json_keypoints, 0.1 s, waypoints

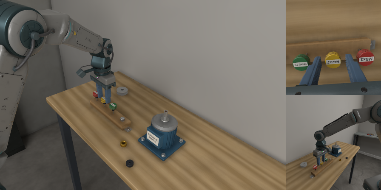R 493 -289 936, 2 -1 -100, 81 59 1, 44. Base. Camera -243 -315 1437, 82 -16 -55, -15 -99 5
{"arm": {"points": [491.1, -288.6, 1056.0, 467.1, -308.3, 935.7, 519.4, -270.5, 936.4]}, "base": [0.0, 0.0, 0.000]}

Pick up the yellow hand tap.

{"arm": {"points": [490.9, -288.5, 1046.9, 467.2, -308.3, 926.6, 519.4, -270.5, 927.3]}, "base": [0.2, 0.0, 0.000]}
